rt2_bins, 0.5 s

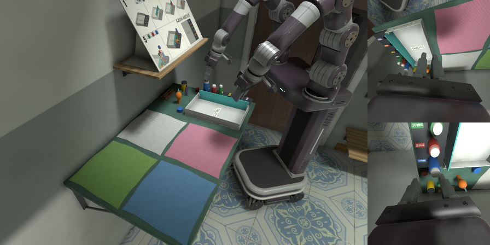R 464 -182 131, 25 -13 -96, 49 87 1, 52. L 441 188 216, 16 -34 -93, 90 45 -1, 15. Base. Camera 794 890 704, -13 -76 -64, -98 18 -1

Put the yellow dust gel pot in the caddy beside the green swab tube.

0 117 98 129 125 125 179 115 128 128 128 128 128 128 214 128 128 128
